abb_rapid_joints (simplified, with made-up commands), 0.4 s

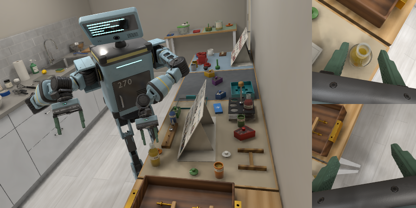R joints 84 70 -50 109 -116 87 43, 518 -438 1199, 63 -13 -77, -19 -98 1, 90. L joints 100 -1 -106 79 -132 58 79, 561 -119 1000, 65 -23 -73, -35 -94 -1, 52. Torso joints 505. Base. Camera 1475 -412 1682, -83 33 -45, 44 88 -17
T_ROB_R: MoveAbsJ [84.0,70.2,-49.7,109.4,-116.4,87.0,42.5], v10, fine, tool0;
T_ROB_R: g_MoveTo 89.9;
T_ROB_L: MoveAbsJ [99.8,-1.3,-106.1,79.3,-132.4,58.4,78.7], v10, fine, tool0;
T_ROB_L: g_MoveTo 52.0;
Set_torso [505.1];
Set_base [0.0,0.0,0.0];

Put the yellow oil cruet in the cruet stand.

T_ROB_R: MoveAbsJ [84.1,70.2,-49.6,109.5,-116.3,87.1,42.5], v10, fine, tool0;
T_ROB_L: MoveAbsJ [98.8,-2.7,-107.0,75.5,-132.4,56.2,77.7], v40, fine, tool0;
